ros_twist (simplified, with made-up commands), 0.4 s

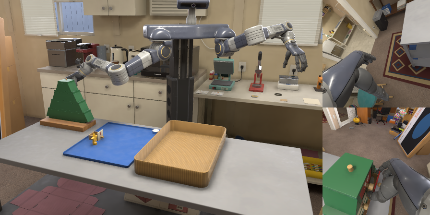R -89 -734 178, 38 -31 -87, -65 -76 -1, 36, tips 14 12 124, 14 81 125, 6 45 63, -10 43 56, -22 42 51. L 366 472 336, 0 0 -100, -100 0 0, 96, tips 15 12 123, 21 -106 124, 4 -106 125, -13 -107 122, -28 -104 102. Base. Camera 1631 -737 629, -90 31 -32, 32 95 0

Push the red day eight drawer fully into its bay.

right_twist: {linear: {x: -0.030, y: 0.054, z: 0.021}, angular: {x: -0.05, y: -0.04, z: 0.11}}
right_gripper: {position: 0.037}
right_thumb: {thumb_x: 0.002, thumb_y: 0.000, thumb_z: 0.000}
right_index: {index_x: 0.000, index_y: -0.004, index_z: 0.000}
right_middle: {middle_x: 0.000, middle_y: -0.005, middle_z: 0.018}
right_ring: {ring_x: 0.000, ring_y: -0.006, ring_z: 0.016}
right_little: {little_x: -0.001, little_y: -0.003, little_z: 0.010}
left_twist: {linear: {x: 0.000, y: 0.000, z: 0.000}, angular: {x: 0.00, y: 0.00, z: 0.00}}
left_gripper: {position: 0.096}
left_thumb: {thumb_x: 0.000, thumb_y: 0.000, thumb_z: 0.000}
left_index: {index_x: 0.000, index_y: 0.000, index_z: 0.000}
left_middle: {middle_x: 0.000, middle_y: 0.000, middle_z: 0.000}
left_ring: {ring_x: 0.000, ring_y: 0.000, ring_z: 0.000}
left_little: {little_x: 0.000, little_y: 0.000, little_z: 0.000}
cmd_vel: {linear: {x: 0.000, y: 0.000}, angular: {z: 0.000}}
